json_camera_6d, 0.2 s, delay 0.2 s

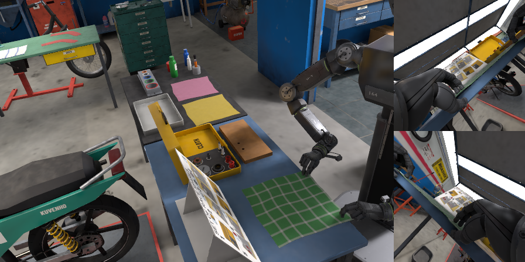R 465 184 1383, -47 88 -4, -54 -32 -78, 15, tips 13 26 104, 20 54 106, 5 54 105, -9 33 56, -18 33 51. L 545 313 1190, -68 57 46, 73 58 37, 17, tips 13 -28 103, 20 -58 105, 5 -58 105, -8 -34 50, -18 -34 45. Base. Camera 993, -12 -81 -57
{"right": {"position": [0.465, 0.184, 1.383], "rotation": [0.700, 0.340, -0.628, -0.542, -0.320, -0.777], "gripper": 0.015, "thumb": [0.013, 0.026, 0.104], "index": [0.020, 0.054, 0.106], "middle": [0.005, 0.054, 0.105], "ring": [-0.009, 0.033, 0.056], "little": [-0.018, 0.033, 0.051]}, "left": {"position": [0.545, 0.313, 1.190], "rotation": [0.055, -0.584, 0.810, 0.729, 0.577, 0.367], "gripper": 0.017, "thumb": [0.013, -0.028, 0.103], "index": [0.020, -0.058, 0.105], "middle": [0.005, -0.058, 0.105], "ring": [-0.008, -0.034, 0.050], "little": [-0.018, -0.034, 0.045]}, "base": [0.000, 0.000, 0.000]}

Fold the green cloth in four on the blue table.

{"right": {"position": [0.467, 0.174, 1.376], "rotation": [0.699, 0.342, -0.628, -0.540, -0.323, -0.777], "gripper": 0.001, "thumb": [0.012, 0.031, 0.104], "index": [0.020, 0.044, 0.106], "middle": [0.005, 0.046, 0.105], "ring": [-0.009, 0.034, 0.056], "little": [-0.018, 0.033, 0.051]}, "left": {"position": [0.545, 0.302, 1.185], "rotation": [0.052, -0.582, 0.811, 0.728, 0.579, 0.368], "gripper": 0.011, "thumb": [0.013, -0.030, 0.105], "index": [0.020, -0.052, 0.106], "middle": [0.005, -0.052, 0.106], "ring": [-0.008, -0.033, 0.055], "little": [-0.018, -0.033, 0.050]}, "base": [0.000, 0.000, 0.000]}
